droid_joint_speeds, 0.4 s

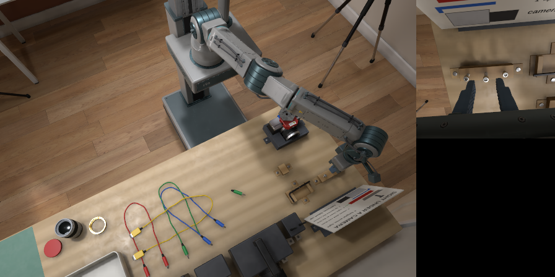R joints 4 71 59 38 -54 87 -153, 752 147 918, 0 2 -100, 1 -100 -2, 32. Torso joints 476. Base. Camera 820 -374 1841, -37 17 -91, 46 89 -2

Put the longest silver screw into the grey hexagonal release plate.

[0.01, 0.04, -0.02, 0.02, 0.00, -0.06, 0.01, 0.82, 0.000, 0.000, 0.000, 0.000]
